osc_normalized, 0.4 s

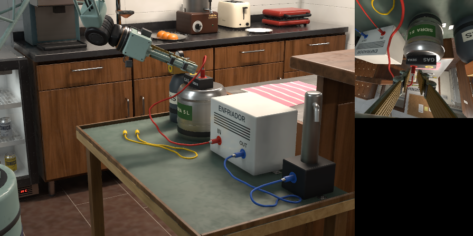R 865 592 270, 86 -31 -41, 35 94 1, 28. Camera -11 -1033 651, 43 85 -30, 89 -46 -1

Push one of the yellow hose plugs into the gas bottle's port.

[-0.336, 0.278, -0.004, 0.410, 0.191, -0.355, 0.68]
